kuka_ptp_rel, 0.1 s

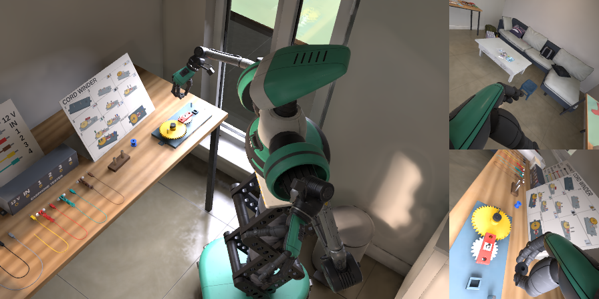R joints -38 53 45 72 100 -66 -77, 253 -652 110, 2 -5 -100, 91 41 0, 17, tips 16 29 124, 24 59 126, 6 61 125, -10 43 56, -22 42 51. L joints -27 54 102 144 66 -115 107, 221 502 569, 85 -1 -53, 8 -98 15, 96, tips 15 12 123, 21 -106 124, 4 -106 125, -13 -107 122, -28 -104 102. Torso joints 342. Base. Camera 497 1119 1613, -18 -67 -72, -98 18 8

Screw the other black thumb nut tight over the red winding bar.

R: PTP_REL {A1 1.14, A2 1.48, A3 -1.57, A4 -1.35, A5 0.84, A6 -3.56, A7 -4.67}
R: GRIP(1.7)
